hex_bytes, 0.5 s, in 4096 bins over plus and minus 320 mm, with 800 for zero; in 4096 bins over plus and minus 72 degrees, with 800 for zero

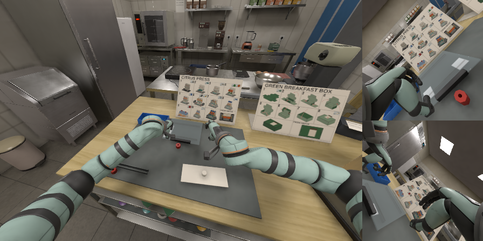R 125 392 397, -5 82 56, -14 -56 81, 36, tips 13 15 105, 18 64 105, 4 64 105. L -61 460 463, 9 98 18, -24 20 -95, 16, tips 14 -19 91, 14 -60 91, 6 -36 63. Base. Camera 551, 0 63 78, 100 1 0

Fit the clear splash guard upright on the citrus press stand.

84D8878A56D383C9A38DD80080080080080080080080080080F7BC9458507CA800CB4800800800800800800800800800800800800
